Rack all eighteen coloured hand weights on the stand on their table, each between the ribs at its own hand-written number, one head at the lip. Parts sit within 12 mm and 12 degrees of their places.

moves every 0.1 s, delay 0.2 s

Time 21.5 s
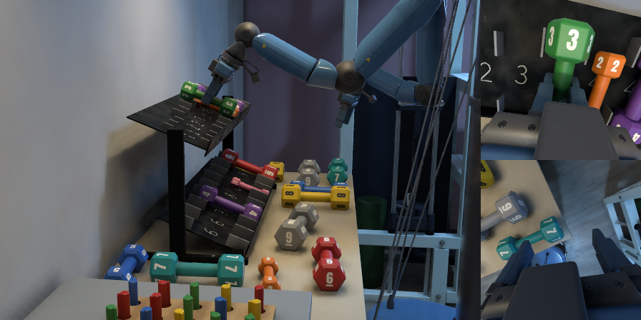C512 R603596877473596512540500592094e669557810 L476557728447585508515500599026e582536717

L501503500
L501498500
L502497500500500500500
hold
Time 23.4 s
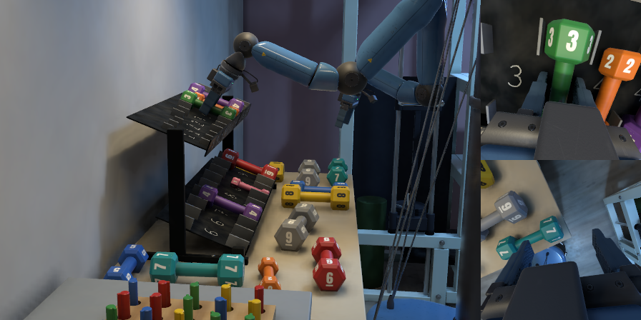C512 R603596877473595512540500591094e669557810 L476563728447584508515500599043e583536717

L500499500
hold
L501497500
L505491499
L510485498
L513479498
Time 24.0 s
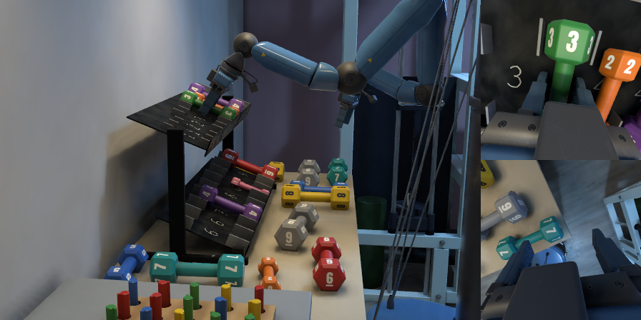C512 R603596877473595512540500592094e669557810 L475562729447584508515500599043e583536717

L515477501500500498500
L514481509500500496500
L512484520499500493508
L512483531498500490500
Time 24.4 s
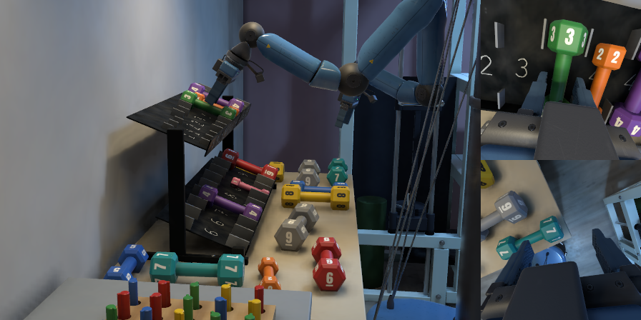C512 R603596877473595512540500592094e669557810 L481554728448585508515500599043e584537716

L512484535498500489500
L510488529498500491500
L507492519499500494500
L503496508500500497500
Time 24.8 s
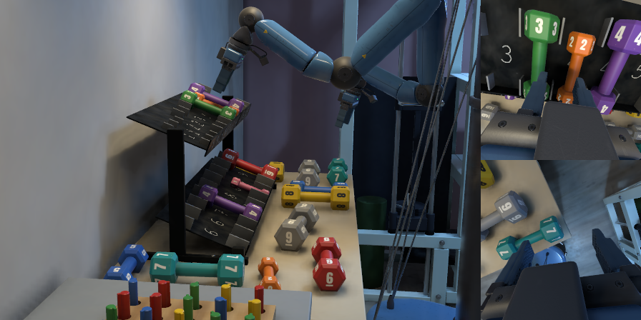C512 R603596877473595512540500591094e669557810 L486547740459591506515500599043e579532723

hold
hold
hold
hold
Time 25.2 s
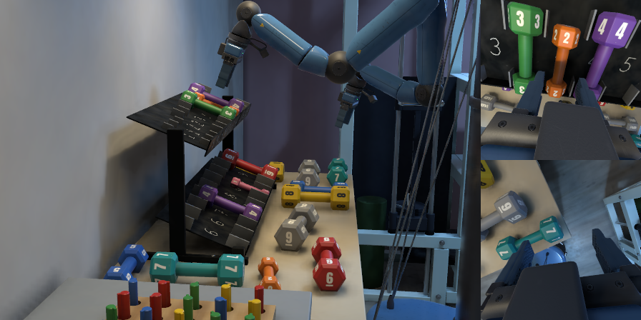C512 R603596877473595512540500592094e669557810 L488545745465593505515500599051e577529726

hold
L498506501
L495515501
L492524501500501500500
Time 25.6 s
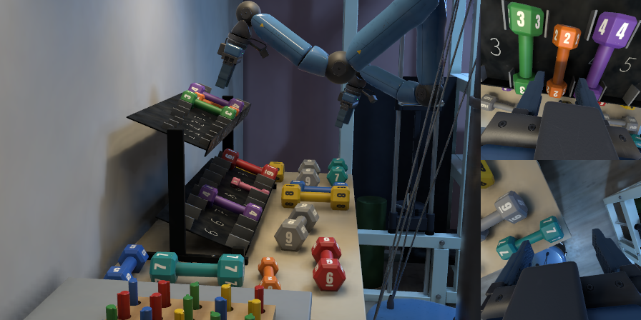C512 R603596877473595512540500591094e669557810 L488545745465593505515500599051e577529726

L489531502
L489531502
L491526502
L493519501
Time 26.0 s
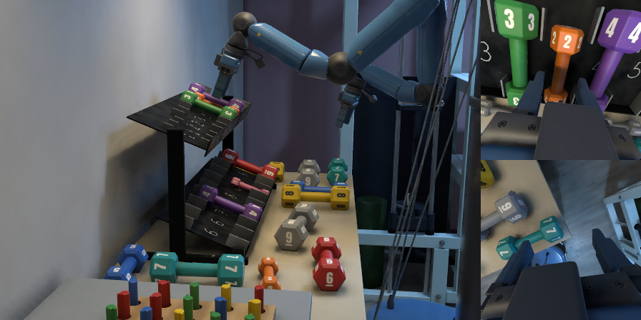C512 R603596877473595512540500591094e669557810 L484555746465593505516500599051e577530726

L495513501
L497506500
hold
hold
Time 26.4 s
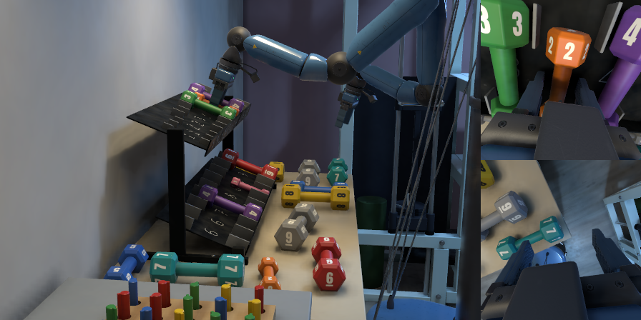C512 R603596877473595512540500591094e669557810 L481564746465593505516500599051e577530726

L500500500500500500460
L501500500500500500460
L501499500500500500460
L500499500500500500460
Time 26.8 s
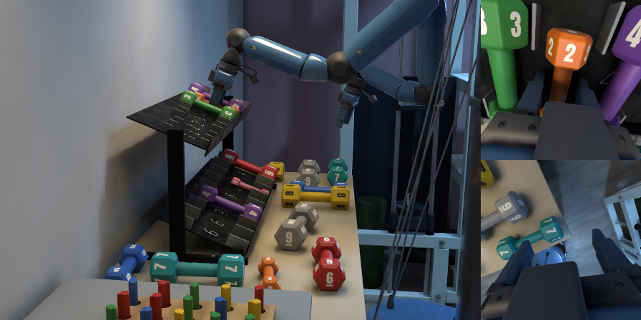C512 R603596877473595512540500592094e669557810 L481565746465593505516500599048e577530726

hold
hold
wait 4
L500493501
L500485501
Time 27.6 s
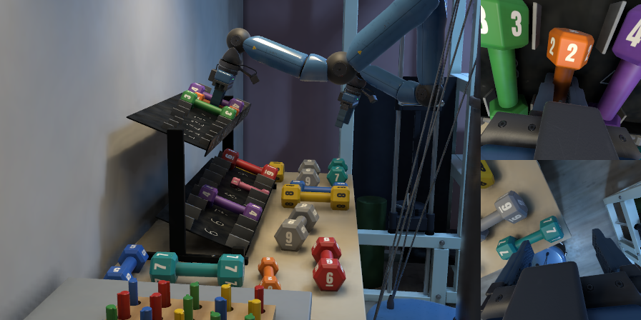C512 R603596877473595512540500592094e669557810 L481565746465593505515500599024e577530726

L502474500
L506467497
L508463487
L507466476
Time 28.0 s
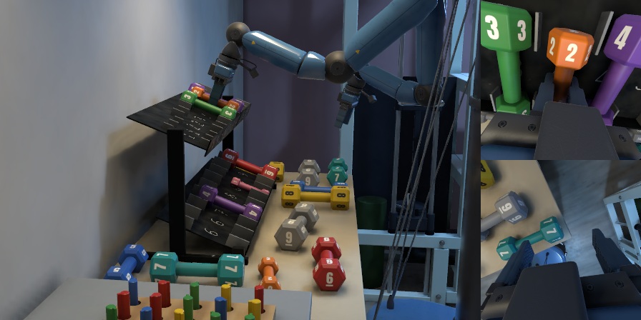C512 R603596877473596512540500591094e669557810 L481559746465594505516500599024e576529726

L503475463
L498483454
L495490450
L494495450
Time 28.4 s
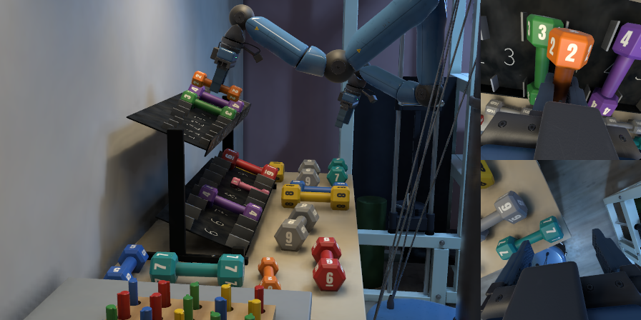C512 R603596877473596512540500592094e669557810 L483547734465594506516500599024e575528722

L493501451
L492503453
L492505455
L492507459
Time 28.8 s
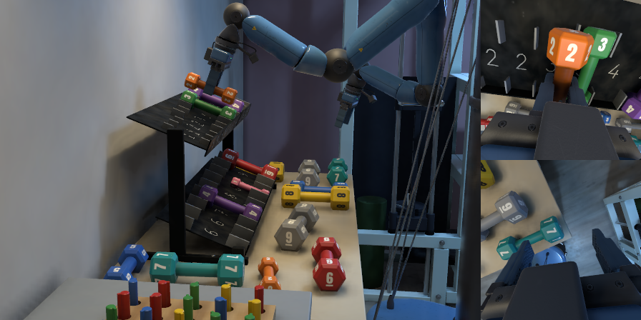C512 R603596877473596512540500592094e669557810 L479548712465594506516500599024e572527711

L494506469
L496502479
L499498491
hold
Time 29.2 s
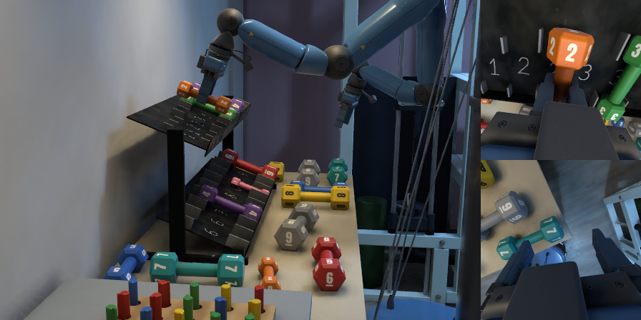C512 R603596877473596512540500592094e669557810 L475552695465594506516500599024e571524703

L502495502
hold
hold
hold
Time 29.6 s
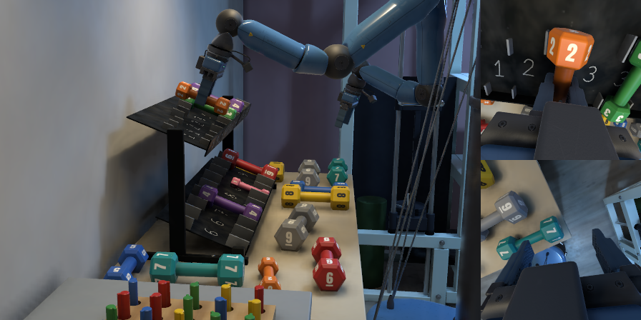C512 R603596877473596512540500591094e669557810 L475552694465594505516500599024e570523701

L502496500
L502495500
hold
hold
